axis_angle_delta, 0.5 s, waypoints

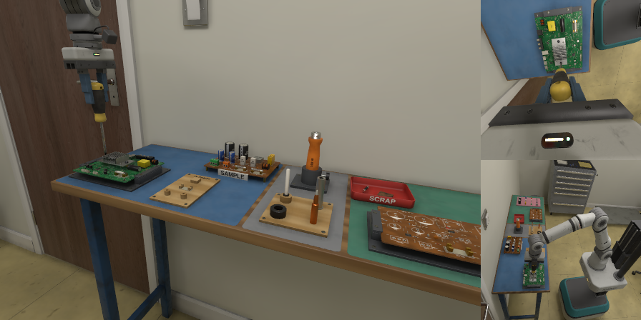R 604 102 201, 1 -1 -100, -99 14 -1, 33. Base. Camera 11 -457 294, 91 26 -33, 28 -96 2

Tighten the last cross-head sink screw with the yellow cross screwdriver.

position: -0.1 0.2 -0.2; rotation: 0.01 0.00 -1.00 69.2; gripper: 2.4
base: 0.0 0.0 0.0
